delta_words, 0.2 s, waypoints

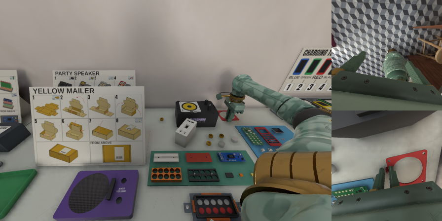R 356 425 547, -1 100 1, -3 -1 100, 13. L -425 305 -338, 0 100 1, 20 -1 98, 110. Base. Head -44 34. Camera 1263, 0 56 83, 100 0 0

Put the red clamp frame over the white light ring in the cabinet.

R right 0 tipaway 0 L right 0 B500500500
